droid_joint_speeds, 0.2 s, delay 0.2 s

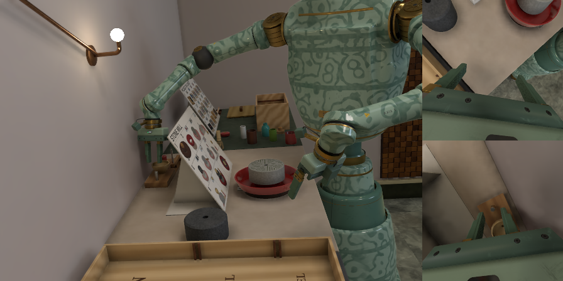R joints 66 64 -88 62 112 -60 -11, 493 -529 104, 19 8 -98, 37 -93 0, 36. L joints 65 37 -80 81 116 -76 -48, 482 127 139, -12 -47 -87, -97 26 -1, 110. Torso joints 364. Base. Camera 1345 655 603, -67 -68 -30, -69 72 -10

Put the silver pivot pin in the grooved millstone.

[-0.06, -0.07, 0.01, -0.11, 0.01, 0.05, -0.08, 0.67, 0.00, 0.00, 0.00, 0.00, 0.00, 0.00, 0.00, 0.00, 0.000, 0.000, 0.000, 0.00]
